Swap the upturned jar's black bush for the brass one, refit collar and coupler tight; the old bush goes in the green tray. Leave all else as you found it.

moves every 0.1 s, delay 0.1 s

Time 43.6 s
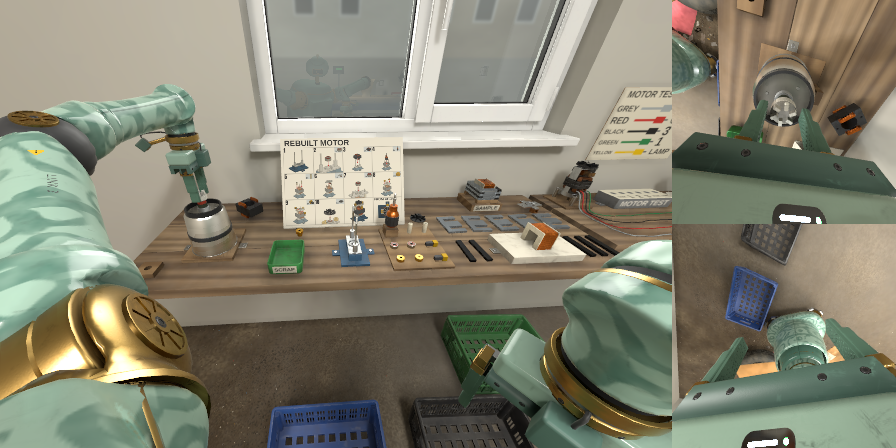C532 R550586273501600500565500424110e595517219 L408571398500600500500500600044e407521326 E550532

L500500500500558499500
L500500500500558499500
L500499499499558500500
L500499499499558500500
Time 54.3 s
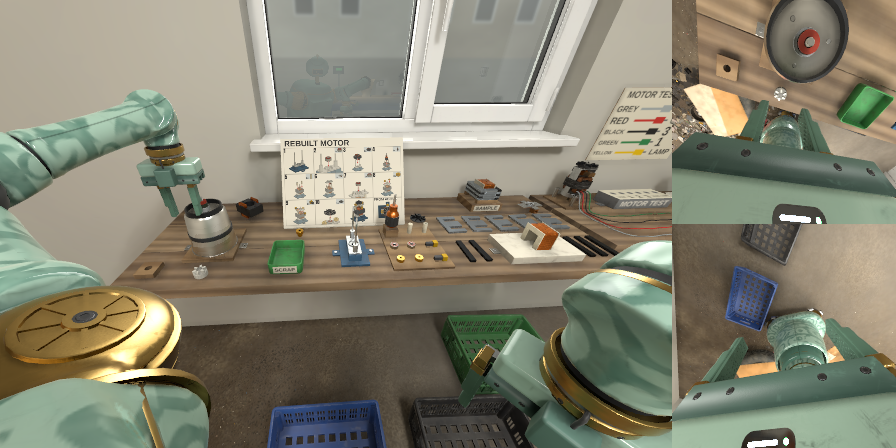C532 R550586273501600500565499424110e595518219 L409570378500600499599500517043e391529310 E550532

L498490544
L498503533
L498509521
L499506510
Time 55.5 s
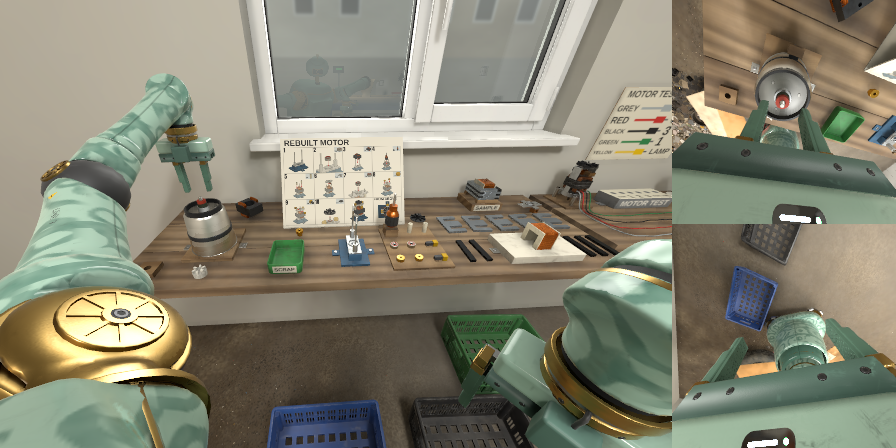C532 R549586273501600500565499424110e595517219 L408566398500600499599500517040e408537330 E550532

L499519499
L499515498
L499507499
L499501499500500500497
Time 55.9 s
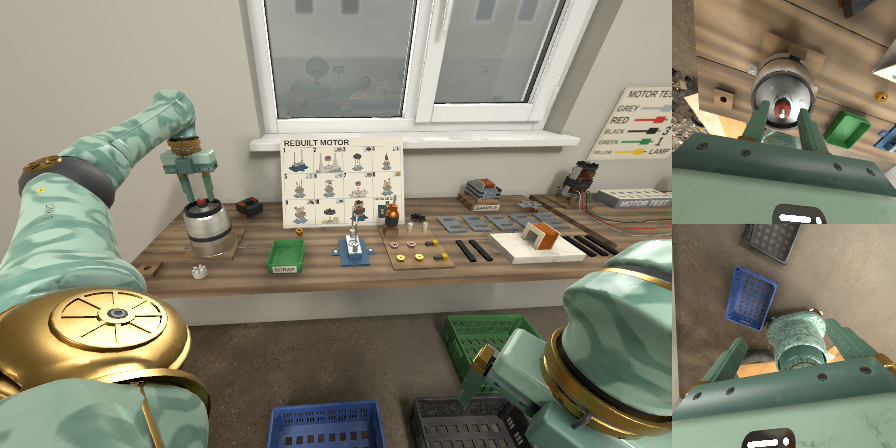C532 R549586273501600500565499424110e595517219 L408574397500600499599500517040e405535327 E550532

hold
L500500499500500500463
hold
L500499500
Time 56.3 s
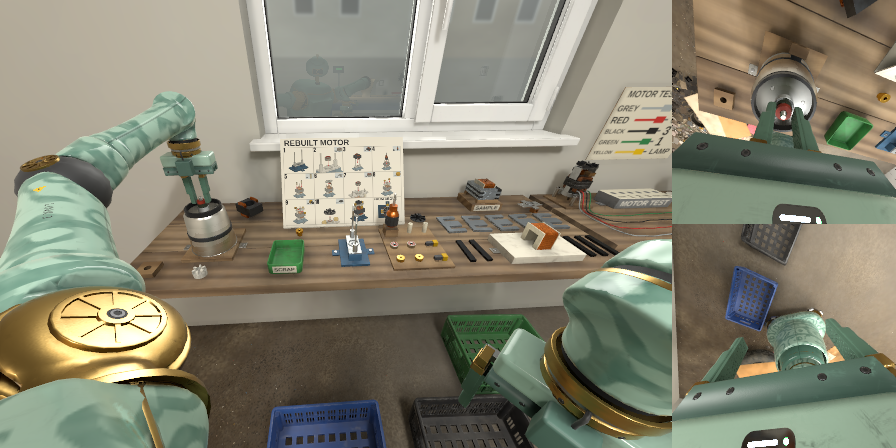C532 R549586273501600500565499424110e595517219 L407574397500600499599500517021e404535327 E550532

hold
hold
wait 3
L500500499
hold
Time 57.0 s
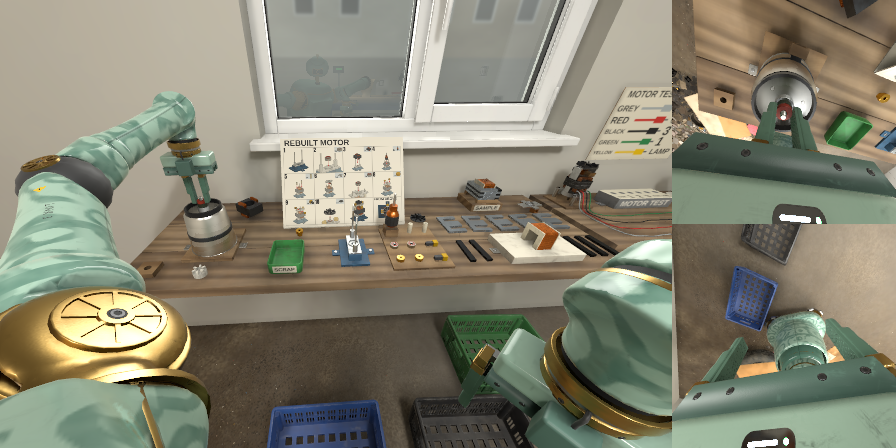C532 R549586273501600500565499424110e595517219 L407574397500600499599500517020e405535327 E550532

L500499499
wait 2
L501489499
L501479498
L506476493
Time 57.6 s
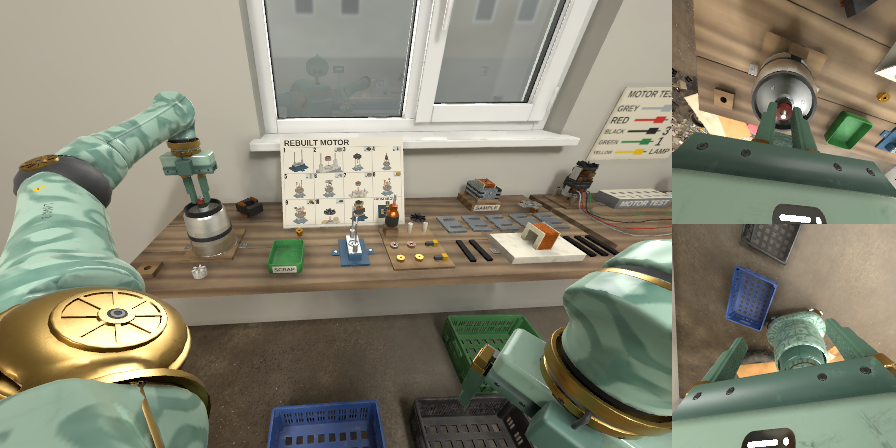C532 R549586273501600500565499424110e595517219 L408573397500600499599500517020e405535327 E550532

L512479485501500500500e490490490
L520489472e479482477
L527503462e474482468
L529519458e475488467
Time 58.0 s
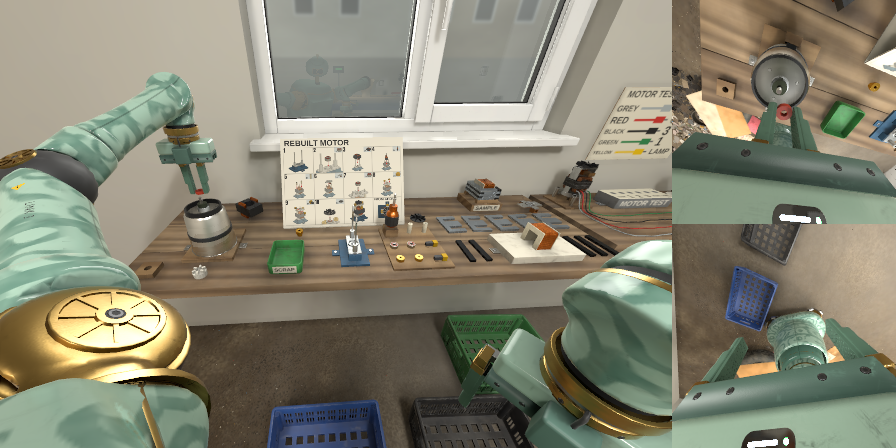C532 R550586273501600500565499424110e595517219 L412565392499600501599501517020e401531323 E550532

L528530460e480496473
L524541465e484502478
L520547471e489506485
L515551478e492509491
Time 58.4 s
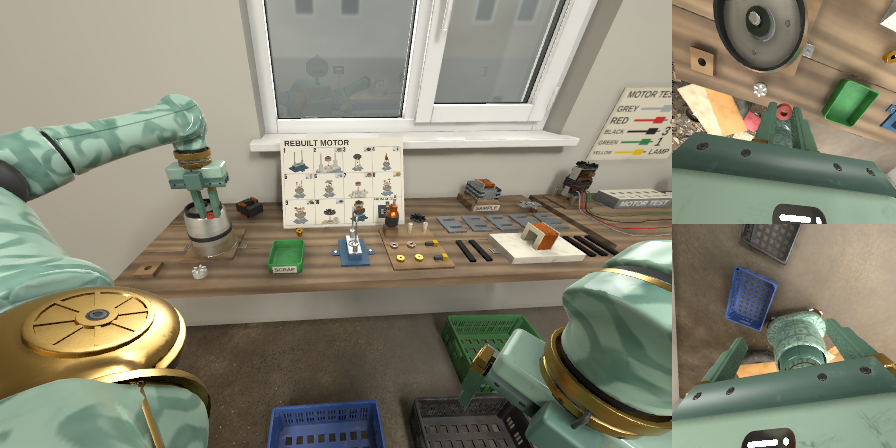C532 R550586273501600500565499424110e595518219 L424577376499600500599501517020e392528311 E550532

L511553484e496510497
L507554489e498510500
L504551493e501510504
L502539496e501508504
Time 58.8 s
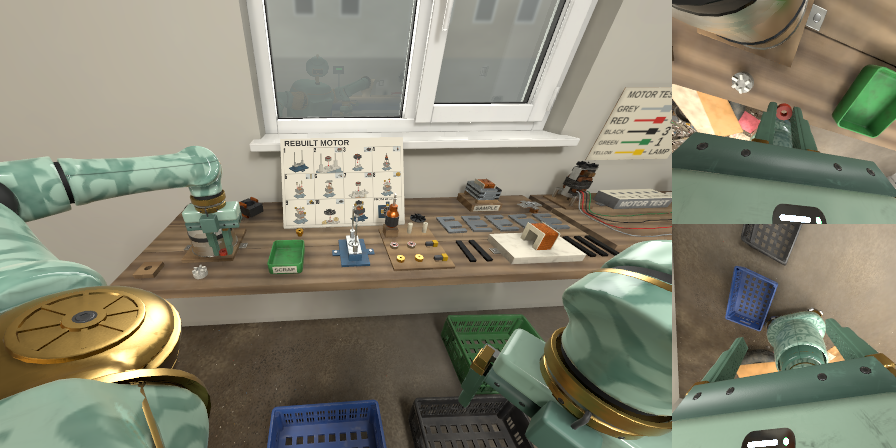C532 R550586273501600500565499424110e596518219 L429599369500600499598500517020e390532310 E550532

L501527498e502507505
L500515499
L499509500
L500504500
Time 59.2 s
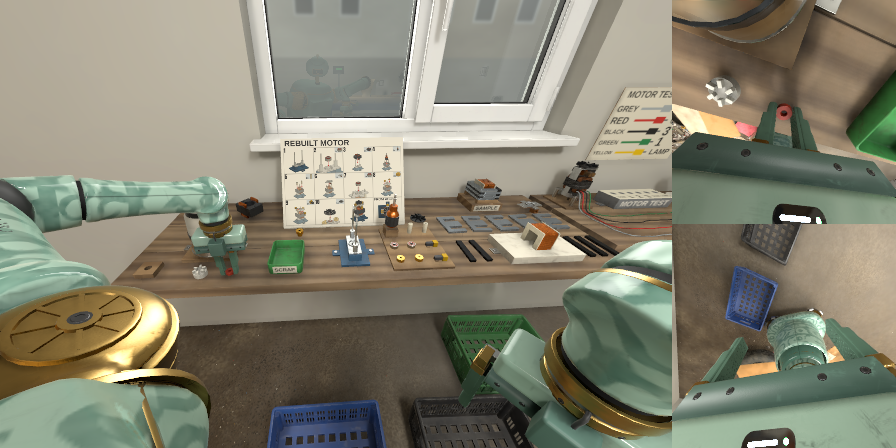C532 R550586273501600500565499424110e595517219 L430612368500600500599500517020e391535311 E550532

hold
hold
L500501499500500500516
hold
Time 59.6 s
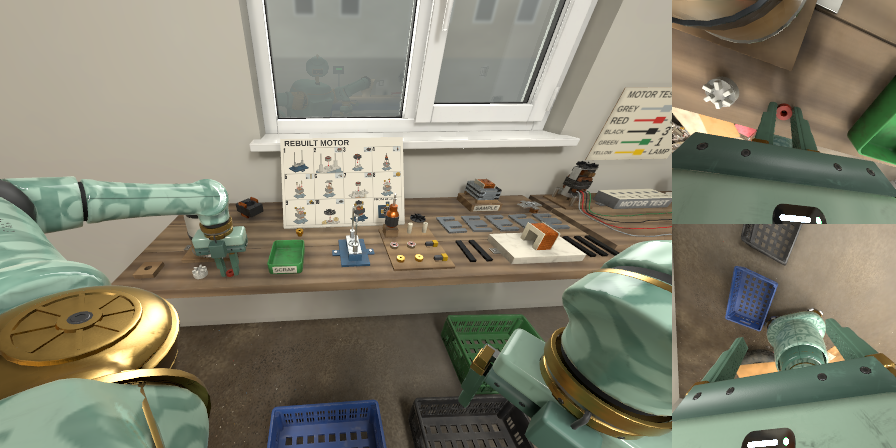C532 R550586273501600500565500424110e595517219 L430613368500600500598500517020e391535312 E550532

hold
hold
L500498500
L500488501
L499474501
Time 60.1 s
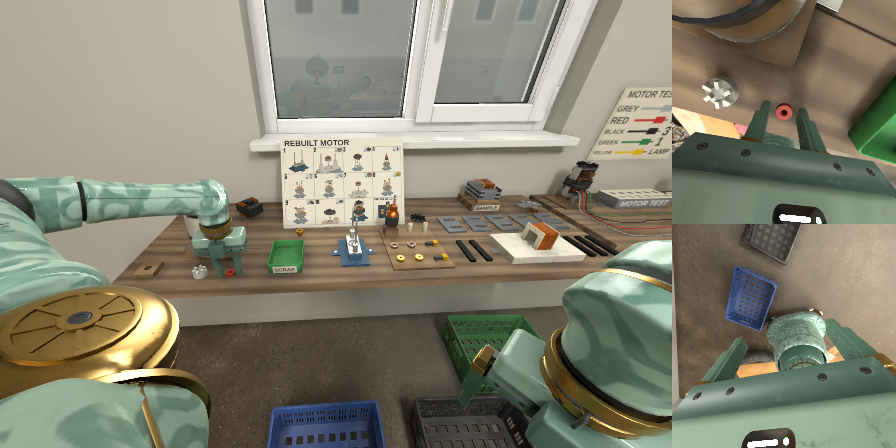C532 R550586273501600500565499424110e595517219 L430612368500600500598500517036e391535311 E550532

L498459502
L496450505e498492495
L493448510e501493499
L489449515500500500503e504493504
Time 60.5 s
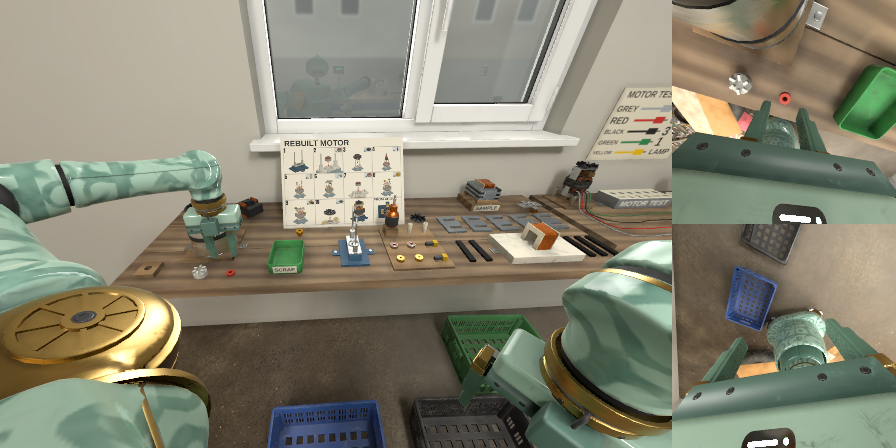C532 R550586273501600500565499424110e595518219 L429596369500600500599500517036e390532309 E550532

L485451520e506493507
L482454523e509494512
L479459528e513497518
L476463533e517501524
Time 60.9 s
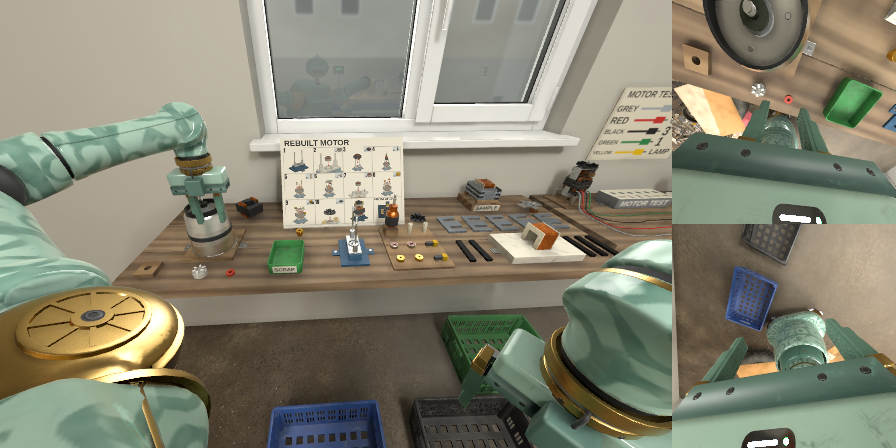C532 R549586273501600500565499424110e595517219 L422575378500600500599500517039e392529312 E550532

L474471537e522507530
L472481537
L476498531500500501500
L482511522
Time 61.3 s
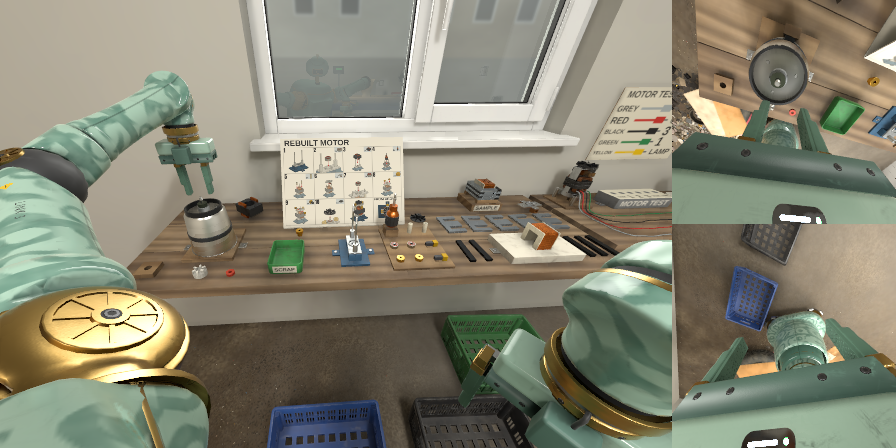C532 R549586273501600500565499424110e595517219 L411565393501600500599499517039e401531323 E550532

L490518512500500501500
L496519505
L498520501
L499518500
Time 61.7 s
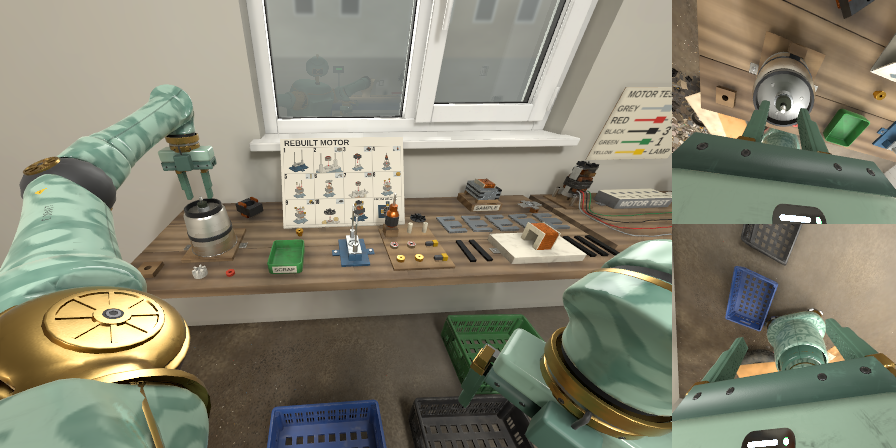C532 R549586273501600500565500424110e595517219 L408572397500600500599500517039e405536328 E550532

L499511499
hold
hold
L500499500500500500460
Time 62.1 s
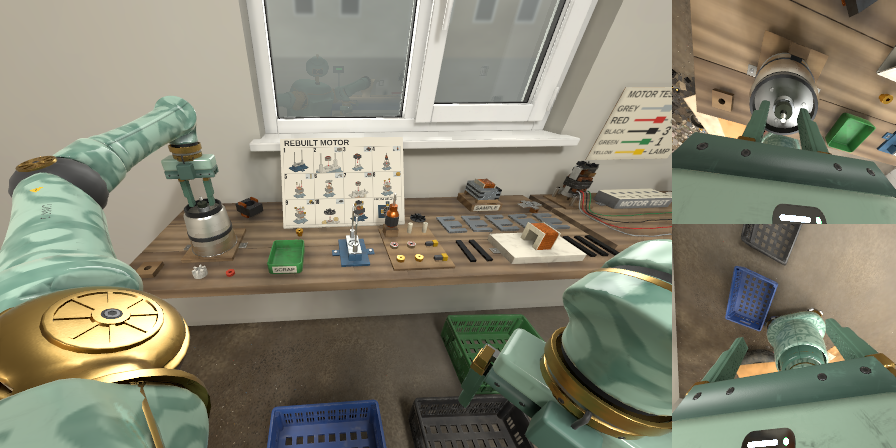C532 R549586273501600500565499424110e595517219 L408576397500600500599500517039e403535326 E550532

hold
hold
hold
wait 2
L500488500
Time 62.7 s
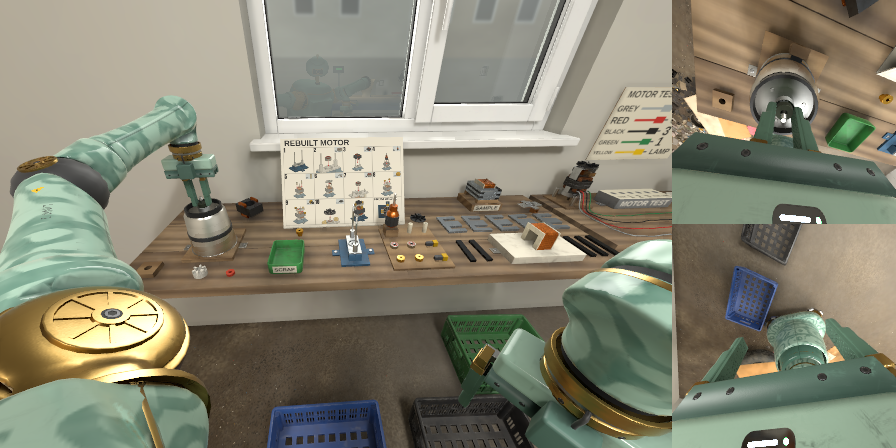C532 R549586273501600500565499424110e595517219 L408576397500600500599500517022e404535327 E550532

L501477500
L501471499
L502473499
L510481497
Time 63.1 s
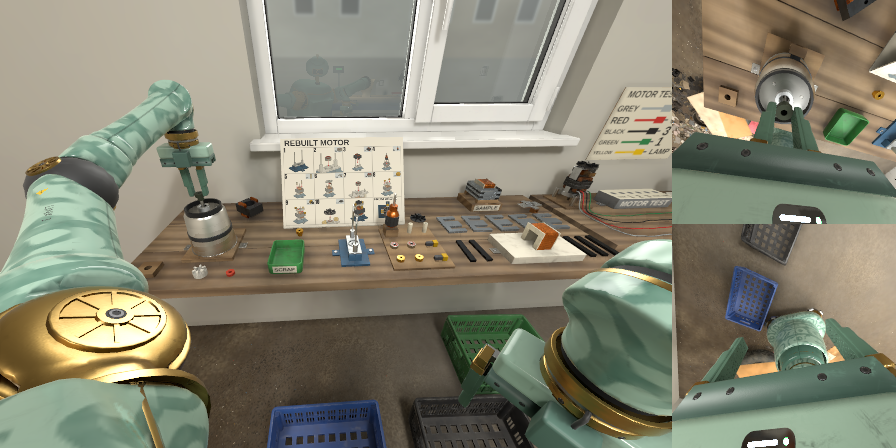C532 R549586273501600500565499424110e595517219 L408567397499600500599501517022e406536328 E550532

L521491493
L535501488
L545510485
L551517483500500499500
